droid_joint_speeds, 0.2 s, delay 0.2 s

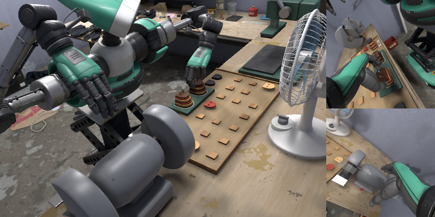R joints 144 78 -77 109 -84 105 -149, 421 -347 290, -1 0 -100, 100 0 -1, 96, tips 15 -12 123, 21 106 124, 4 106 125, -13 107 122, -28 104 102. L joints 120 79 -90 131 126 -70 -39, 363 156 75, -1 -2 -100, 0 100 -2, 43, tips 14 -16 124, 24 -73 126, 6 -74 126, -10 -43 56, -22 -42 51. Torso joints 155. Base. Camera 919 -663 637, -56 61 -57, 78 62 -11

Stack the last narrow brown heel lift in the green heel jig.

[0.00, 0.00, 0.00, 0.00, 0.00, 0.00, 0.00, 0.00, 0.000, 0.000, 0.000, 0.000, 0.000, 0.000, 0.000, 0.000, 0.000, 0.000, 0.000, 0.000, 0.000, 0.000, 0.000, 0.05, -0.03, 0.07, -0.13, 0.09, -0.13, -0.03, 0.38, 0.005, 0.038, 0.000, 0.000, -0.046, 0.000, 0.000, -0.046, 0.000, 0.001, 0.006, 0.011, 0.000, 0.000, 0.000, 0.000, 0.000, 0.000, 0.00]
